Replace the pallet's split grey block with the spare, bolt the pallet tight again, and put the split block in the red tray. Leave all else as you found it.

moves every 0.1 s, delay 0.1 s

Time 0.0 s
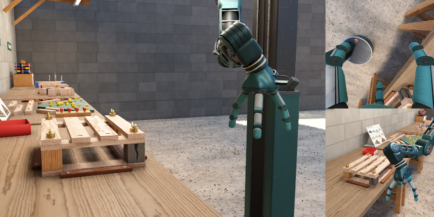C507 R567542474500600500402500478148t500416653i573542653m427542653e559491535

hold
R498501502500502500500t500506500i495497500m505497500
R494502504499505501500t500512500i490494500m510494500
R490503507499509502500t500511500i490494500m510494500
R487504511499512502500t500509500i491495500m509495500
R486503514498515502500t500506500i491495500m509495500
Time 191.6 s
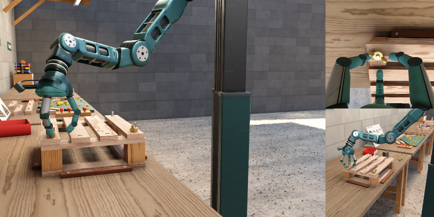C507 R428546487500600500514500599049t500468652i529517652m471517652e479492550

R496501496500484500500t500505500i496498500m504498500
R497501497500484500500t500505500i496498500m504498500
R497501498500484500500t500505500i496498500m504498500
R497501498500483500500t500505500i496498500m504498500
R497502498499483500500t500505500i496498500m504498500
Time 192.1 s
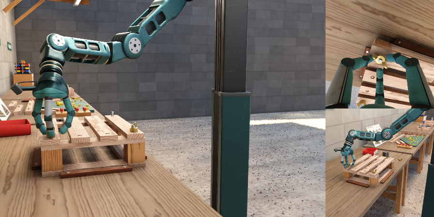C507 R426546485500600500483500599035t500476652i523513652m477513652e473485547

R498503499500484500500t500505500i496498500m504498500
R498503499500485500500t500505500i496498500m504498500
R498501499500490499500t500505500i496498500m504498500
Rt500505500i496498500m504498500
R500500501500500500500t500500499i496498500m504498500
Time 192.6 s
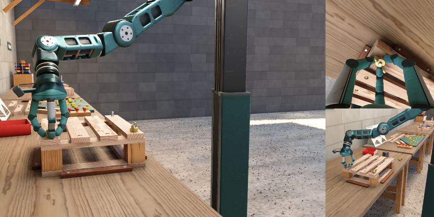C507 R425548485500600500460500592022t500483653i518510652m482510652e467476543

R500500501500502501500t500499499i500500501m502499500
R500500501500509500500t500507497i494497497m506497497
R500500500500517500500t500511496i489494494m510494494
R500500500500522500500t500512496i488493494m511494494
R500500500500524500500
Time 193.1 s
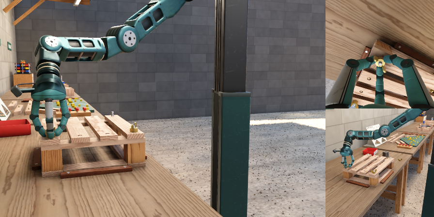C507 R425548485500600500476500597019t500484652i516510652m485509652e469480545

R500499500500525500500
R500500501500525500500
R500500501500523500500t500512495i487493493m512493494
R500500501500521500500t500513494i485492492m513493493
R500500501500518500500t500514493i484491491m515492492
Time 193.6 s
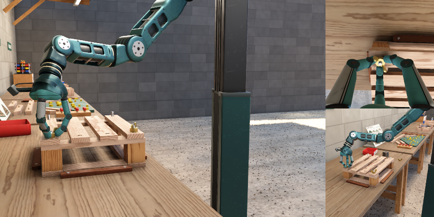C507 R425548485500600500519500598018t500484653i517510652m485509652e476488548

R500500501500515500500m514492492
R499499501500509500500
R499499501
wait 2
Rt500507497i491495496m507496497
Rt500501500i499500500m501500500
Rt500499500i501500500m499500500
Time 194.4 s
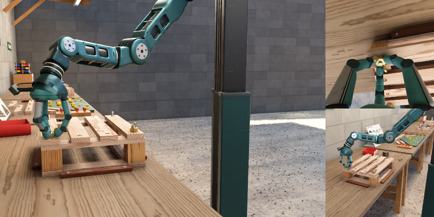C507 R425548484500600499536501593019t500484653i517510653m485508652e478490548

R499499501t500498500i501501500m499501500
Rt500498499i501501499m498501499
R499496501t500498499i502501499m497501499
R499482501t500490499i507504499m492504500
R499468502t500483499i511506500m488507501
R500463509501501500500t500481499i511506501m488507501
